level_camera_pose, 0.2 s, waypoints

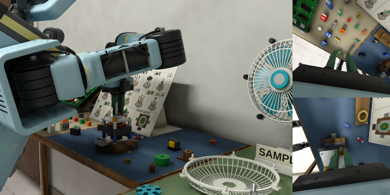R -96 252 1175, 0 100 0, 66 -1 75, 16. L -380 200 1407, 0 100 0, 88 0 -47, 29. Base. Camera 371, 0 17 99, 100 -1 0
R476563544500600500566499575016 L405550602500600500588500453029 B500500500

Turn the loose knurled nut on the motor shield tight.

R476563544500600500566499575031
